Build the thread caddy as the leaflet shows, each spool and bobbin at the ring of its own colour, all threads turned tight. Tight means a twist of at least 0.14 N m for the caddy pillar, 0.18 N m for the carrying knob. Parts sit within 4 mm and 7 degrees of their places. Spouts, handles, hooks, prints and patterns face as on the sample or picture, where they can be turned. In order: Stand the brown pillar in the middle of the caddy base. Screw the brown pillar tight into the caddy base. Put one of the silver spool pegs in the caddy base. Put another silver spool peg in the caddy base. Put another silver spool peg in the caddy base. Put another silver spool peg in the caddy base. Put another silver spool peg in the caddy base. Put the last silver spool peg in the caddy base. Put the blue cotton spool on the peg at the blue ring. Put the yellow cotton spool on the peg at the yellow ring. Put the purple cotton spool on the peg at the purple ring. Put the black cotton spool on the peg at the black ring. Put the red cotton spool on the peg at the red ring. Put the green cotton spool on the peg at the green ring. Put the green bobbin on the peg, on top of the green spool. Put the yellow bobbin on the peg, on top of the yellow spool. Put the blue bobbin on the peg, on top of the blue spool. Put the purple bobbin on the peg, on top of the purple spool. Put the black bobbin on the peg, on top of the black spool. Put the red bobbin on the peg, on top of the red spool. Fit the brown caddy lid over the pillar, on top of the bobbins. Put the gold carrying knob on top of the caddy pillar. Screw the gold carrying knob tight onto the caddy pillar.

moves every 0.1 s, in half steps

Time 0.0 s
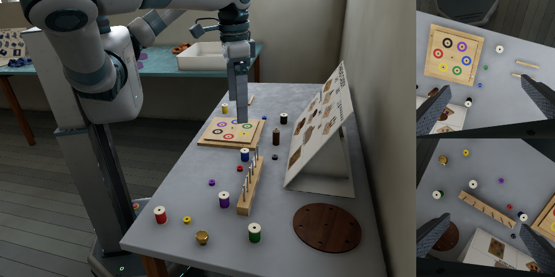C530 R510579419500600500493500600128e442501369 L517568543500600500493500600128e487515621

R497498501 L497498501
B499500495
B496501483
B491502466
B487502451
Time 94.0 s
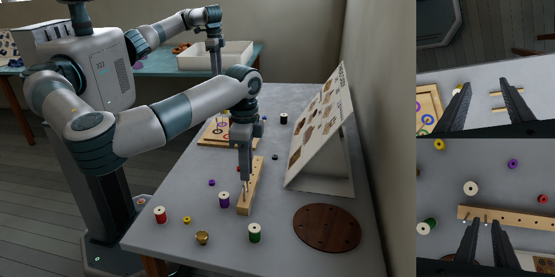C530 R513626409500600500533500594022e439566368 L500609585500600500533500594052e462554660

R498558499
R498544499
hold
R496512499
hold
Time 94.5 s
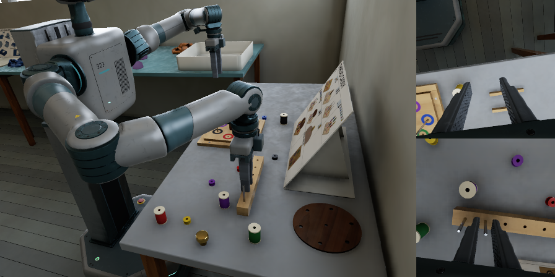C530 R513635409500600500533500595022e439570368 L500609585500600500533500594052e462554660

R498500499500500500478
R498498499
hold
hold
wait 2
R498478499
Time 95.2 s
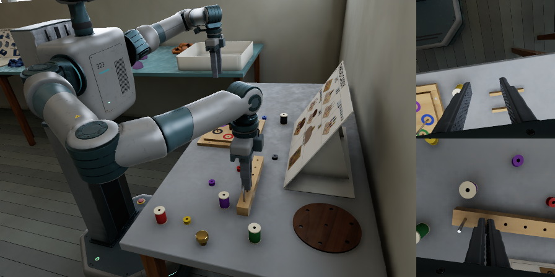C530 R513635409500600500533500595004e439570368 L500609585500600500533500594052e462554660

R497456501
R498430506
R498420516
R501434543
R503456573
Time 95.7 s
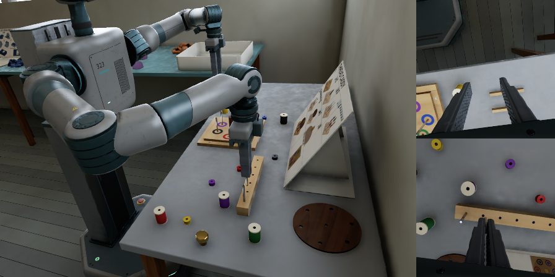C530 R513623411500600500533500594004e440564368 L500609585500600500533500594052e462554660

R504480606
R507492628
R508498641
R509500646
R508502648
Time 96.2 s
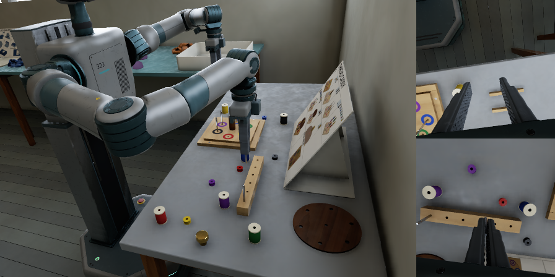C530 R515621436500600500533500595004e452563380 L500609585500600500533500594052e462554660

R506502647
R506502647
R508502648
R509502646
R509502646
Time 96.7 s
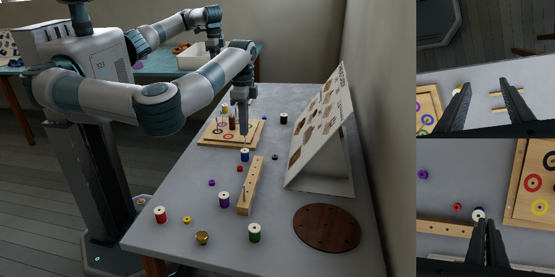C530 R518622466499600500533500594004e466564399 L500609585500600500533500594052e462554660

R507502645
R506502641
R506510619
R504518593
R500530558
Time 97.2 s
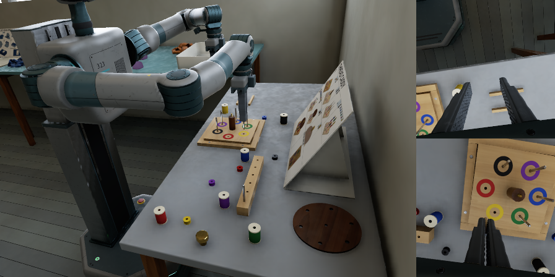C530 R520624492499600500533501594004e475564420 L500609585500600500533500594052e462554660

R499534532501500498500
R498526512
R497514501
hold
hold
